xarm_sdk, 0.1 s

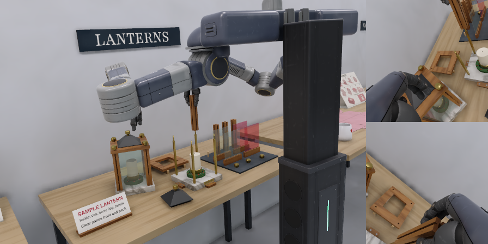R 522 12 346, -2 0 -100, 98 20 -2, 19, tips 14 32 126, 22 67 125, 4 66 125, -10 40 66, -21 39 59. L 411 341 325, 0 -1 -100, -85 52 0, 62, tips 15 -8 125, 24 -85 125, 6 -85 126, -10 -40 66, -21 -39 60. Base. Camera -669 716 591, 86 -46 -23, -49 -87 -8
right.set_servo_cartesian([522.4, 11.8, 345.9, -178.9, -0.1, 101.3])
right.set_gripper_position(170)
right.move_thumb(14.5, 32.3, 125.5)
right.move_index(22.1, 67.0, 125.4)
right.move_middle(3.7, 66.0, 124.9)
right.move_ring(-9.7, 40.3, 66.4)
right.move_little(-21.2, 39.1, 59.5)
left.set_servo_cartesian([411.4, 340.7, 325.3, -179.9, -0.5, -121.4])
left.set_gripper_position(551)
left.move_thumb(14.8, -7.9, 124.7)
left.move_index(23.9, -85.1, 125.4)
left.move_middle(6.1, -85.3, 125.5)
left.move_ring(-9.8, -40.0, 66.1)
left.move_little(-20.9, -39.3, 59.6)
base.move(0.0, 0.0, 0.0)

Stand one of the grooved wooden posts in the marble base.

right.set_servo_cartesian([522.2, 11.9, 341.3, -178.9, -0.1, 101.3])
right.set_gripper_position(39)
right.move_thumb(14.6, 44.9, 122.0)
right.move_index(22.0, 62.4, 124.5)
right.move_middle(4.0, 60.1, 122.7)
right.move_ring(-9.8, 40.6, 66.3)
right.move_little(-20.6, 38.6, 59.4)
left.set_servo_cartesian([411.4, 340.9, 325.3, -179.9, -0.5, -121.4])
left.move_thumb(14.9, -7.4, 124.7)
left.move_index(23.9, -85.3, 125.4)
left.move_middle(6.0, -85.5, 125.6)
left.move_ring(-9.9, -39.9, 65.8)
left.move_little(-21.3, -39.3, 58.9)
